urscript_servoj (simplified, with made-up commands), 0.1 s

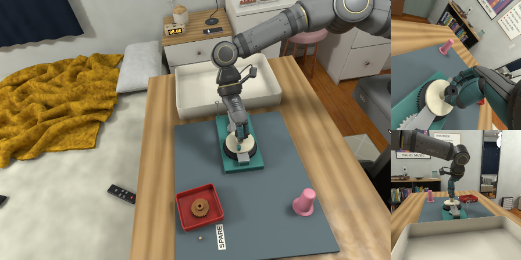R joints 27 70 53 50 -12 76 -91, 582 51 108, 0 0 -100, -7 100 0, 22, tips 14 22 104, 21 56 105, 6 57 105. Torso joints 544. Base. Camera 669 484 634, 6 -66 -75, -99 7 -14
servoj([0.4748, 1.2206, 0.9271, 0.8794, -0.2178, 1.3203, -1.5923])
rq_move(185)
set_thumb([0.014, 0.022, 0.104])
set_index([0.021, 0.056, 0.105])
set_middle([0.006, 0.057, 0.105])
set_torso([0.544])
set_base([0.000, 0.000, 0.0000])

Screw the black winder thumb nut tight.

servoj([0.6545, 0.9737, 0.8784, 1.3701, -0.1191, 0.7713, -1.1666])
rq_move(231)
set_thumb([0.015, 0.044, 0.097])
set_index([0.019, 0.045, 0.102])
set_middle([0.005, 0.048, 0.102])
set_base([0.000, 0.000, 0.0003])
